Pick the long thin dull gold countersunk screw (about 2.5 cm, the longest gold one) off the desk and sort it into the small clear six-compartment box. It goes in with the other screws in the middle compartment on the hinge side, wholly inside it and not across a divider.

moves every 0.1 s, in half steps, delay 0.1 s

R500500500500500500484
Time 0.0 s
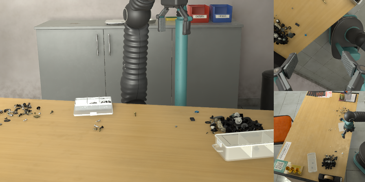C516 R529544569500600500436500577096e501536647

R496504499500496500500
R491510496500492500469
R478522490500484500500
R468538482500472500460
R454554478500466500461
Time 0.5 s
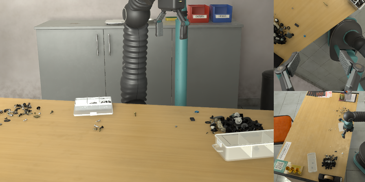C516 R526548567500600500429500571080e500536648

R447564474500462500463
R442572471500460500500
R441574469498460501481
R444574470498460501500
R446578472499460502500
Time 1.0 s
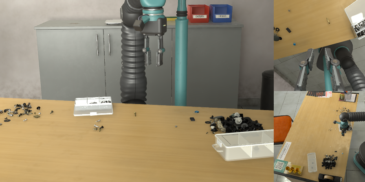C516 R512566560501600500409501542019e497536651

R449582475499460502500
R454582478500458500500
R463578481500460500500
R473572485498464501500
R483554492498470501500
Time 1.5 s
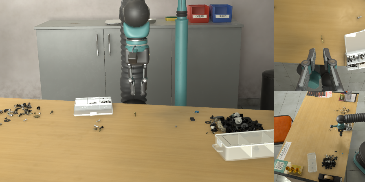C516 R500588554501600500400501506018e496536650

R493536496500480500500
R498518501501490502500
hold
R500500500498498501500
hold
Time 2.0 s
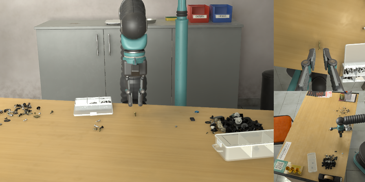C516 R498594553500600500400500493018e496536650

hold
R500502500
R500510500500502500500
R500520500
R500524500
R500522500
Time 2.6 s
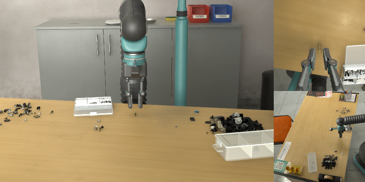C516 R498597553500600500400500493018e496536650

R500520500
R500518500
R500514500
R500510500
hold
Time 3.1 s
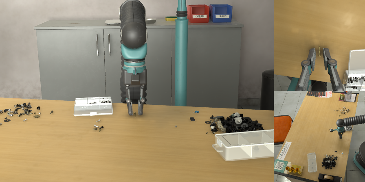C516 R498602553500600500400500493018e496536649

hold
R500502500500500500491
R500502500500500500491
R500502500500500500491
hold
R500502500500500500492
hold
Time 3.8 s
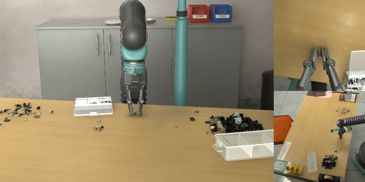C516 R498602553500600500400500493009e496536649

R500500500500500500497
hold
hold
hold
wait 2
R499490502
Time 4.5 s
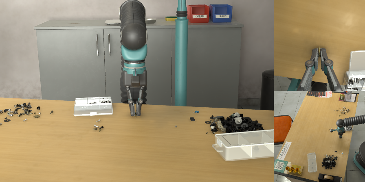C516 R498602553500600500400500493005e496536649

R493478504
R475462513500498500500
R455454523
R433456536500498500500
R417466545500496500500
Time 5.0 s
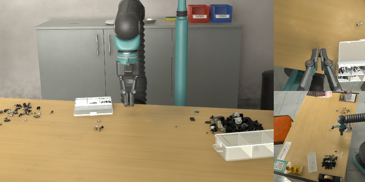C516 R492594557500600500400500492005e496536652

R408474549
R408482549501496502500
R417492545
R428500539502498501500
R450508529502498501500
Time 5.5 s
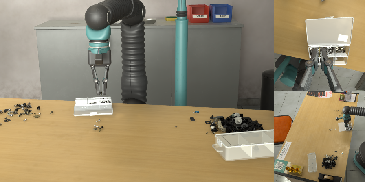C516 R469589569501600499401500490005e496535661

R471510517
R487506506
hold
R500502500
hold
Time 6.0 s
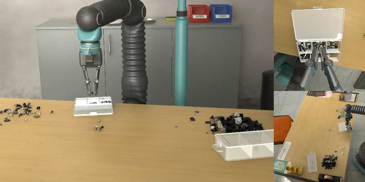C516 R463591572500600500401500489005e497535662

R500502500
R500510500
R500518500
R500522500
R500520500
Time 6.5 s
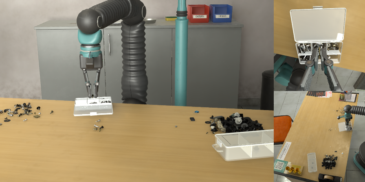C516 R463593572500600500401500489005e497535662

R500518500
R500516500
R500514500
R500510500500502500504
hold
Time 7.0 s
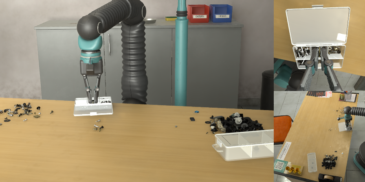C516 R463598572500600500401500489005e497535662

hold
hold
hold
hold
R500492500
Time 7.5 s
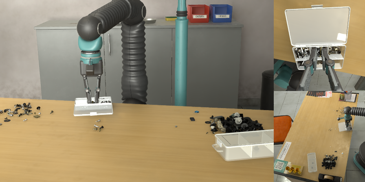C516 R463598572500600500401500490010e497535662

R500480500500500500510
R501460502
R501446502500500500530
R500436500
R500436500
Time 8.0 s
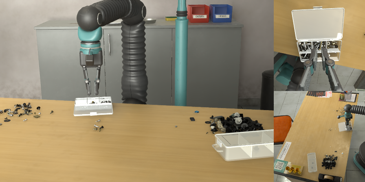C516 R463589572500600500401500490011e497535662

R500448500
R500464500
R500482500
R500494500
hold
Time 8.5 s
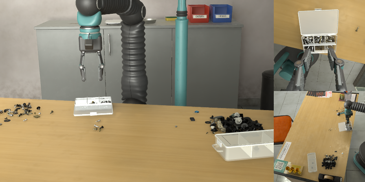C516 R464578572500600500401500490040e496535661

hold
hold
hold
hold
hold
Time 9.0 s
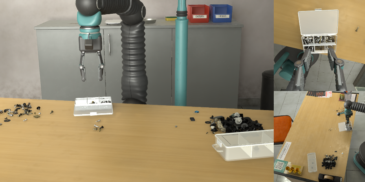C516 R463579572500600500401500490040e496535661

hold
hold
hold
hold
hold
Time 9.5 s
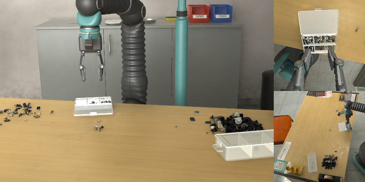C516 R463579572500600500401500490040e496535661

done
